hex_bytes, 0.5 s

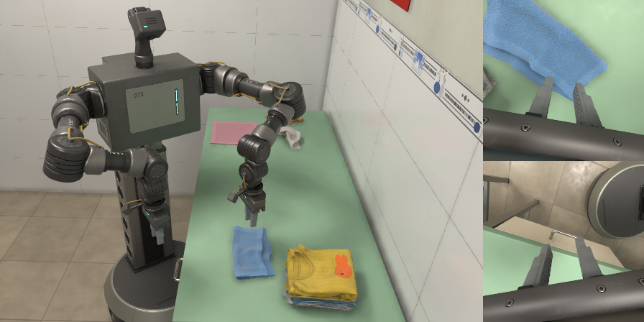R -245 942 1031, 0 100 0, -53 0 85, 34. L 62 947 1131, 0 100 0, -43 0 90, 30. Base. Camera 1838, 2 53 85, 100 -3 0

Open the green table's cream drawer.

80A808803800800800AFD80C7FC804800800800BAA805800A06
